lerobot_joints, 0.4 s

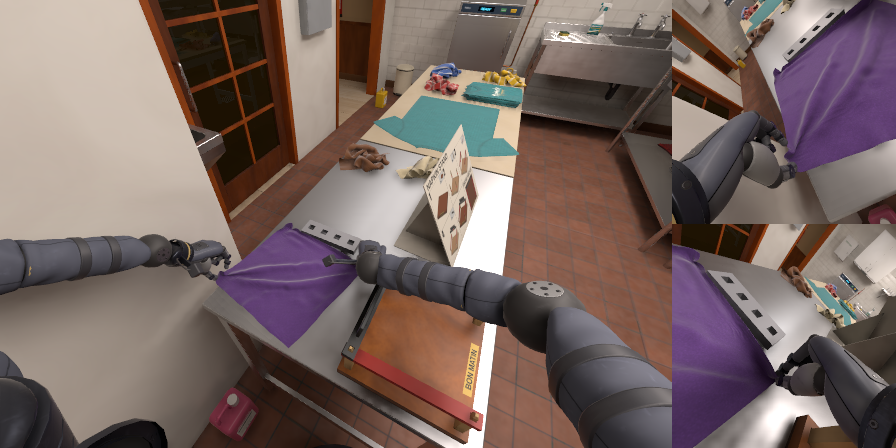R joints 66 2 -107 60 21 -51 91, 633 59 24, 17 1 -99, 98 11 17, 0, tips 13 43 125, 20 51 126, 6 45 63, -10 43 56, -22 42 51. L joints 70 74 -112 85 93 -12 -7, 500 460 38, 1 0 -100, -96 27 0, 17, tips 15 -25 124, 15 -69 125, 6 -44 74, -10 -40 66, -22 -40 60. Torso joints 802. Base. Head 14 45. Camera 129 20 696, 69 17 -71, 24 -97 0
{"right_j1.pos": 65.8, "right_j2.pos": 1.5, "right_j3.pos": -107.0, "right_j4.pos": 60.4, "right_j5.pos": 21.5, "right_j6.pos": -50.8, "right_j7.pos": 90.7, "right_grip.pos": 0, "right_thumb_x.pos": 13.4, "right_thumb_y.pos": 42.6, "right_thumb_z.pos": 125.1, "right_index_x.pos": 19.6, "right_index_y.pos": 51.4, "right_index_z.pos": 125.8, "right_middle_x.pos": 6.4, "right_middle_y.pos": 44.7, "right_middle_z.pos": 62.7, "right_ring_x.pos": -10.4, "right_ring_y.pos": 42.8, "right_ring_z.pos": 55.6, "right_little_x.pos": -22.1, "right_little_y.pos": 42.1, "right_little_z.pos": 50.5, "left_j1.pos": 69.9, "left_j2.pos": 73.9, "left_j3.pos": -111.5, "left_j4.pos": 85.1, "left_j5.pos": 92.7, "left_j6.pos": -11.7, "left_j7.pos": -7.4, "left_grip.pos": 17, "left_thumb_x.pos": 15.1, "left_thumb_y.pos": -24.7, "left_thumb_z.pos": 124.0, "left_index_x.pos": 15.2, "left_index_y.pos": -68.7, "left_index_z.pos": 125.5, "left_middle_x.pos": 6.1, "left_middle_y.pos": -43.8, "left_middle_z.pos": 74.2, "left_ring_x.pos": -9.8, "left_ring_y.pos": -40.2, "left_ring_z.pos": 65.7, "left_little_x.pos": -21.8, "left_little_y.pos": -39.5, "left_little_z.pos": 59.6, "t1.pos": 801.8, "forward.pos": 0.0, "left.pos": 0.0, "turn_left.pos": 0.0, "pan.pos": 14.0, "tilt.pos": 44.9}

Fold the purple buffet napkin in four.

{"right_j1.pos": 66.0, "right_j2.pos": 1.7, "right_j3.pos": -106.9, "right_j4.pos": 60.8, "right_j5.pos": 21.8, "right_j6.pos": -51.1, "right_j7.pos": 90.5, "right_grip.pos": 0, "right_thumb_x.pos": 16.0, "right_thumb_y.pos": 55.7, "right_thumb_z.pos": 120.2, "right_index_x.pos": 18.9, "right_index_y.pos": 36.9, "right_index_z.pos": 119.8, "right_middle_x.pos": 6.4, "right_middle_y.pos": 44.8, "right_middle_z.pos": 63.1, "right_ring_x.pos": -10.5, "right_ring_y.pos": 42.9, "right_ring_z.pos": 55.3, "right_little_x.pos": -21.5, "right_little_y.pos": 41.7, "right_little_z.pos": 50.9, "left_j1.pos": 76.2, "left_j2.pos": 69.8, "left_j3.pos": -112.9, "left_j4.pos": 82.6, "left_j5.pos": 95.3, "left_j6.pos": -13.7, "left_j7.pos": -7.0, "left_grip.pos": 17, "left_thumb_x.pos": 14.8, "left_thumb_y.pos": -24.1, "left_thumb_z.pos": 124.2, "left_index_x.pos": 14.9, "left_index_y.pos": -68.8, "left_index_z.pos": 125.3, "left_middle_x.pos": 6.0, "left_middle_y.pos": -43.6, "left_middle_z.pos": 74.0, "left_ring_x.pos": -9.8, "left_ring_y.pos": -40.2, "left_ring_z.pos": 66.0, "left_little_x.pos": -21.6, "left_little_y.pos": -39.5, "left_little_z.pos": 59.7, "t1.pos": 798.8, "forward.pos": 0.0, "left.pos": 0.0, "turn_left.pos": 0.0, "pan.pos": 14.0, "tilt.pos": 44.9}
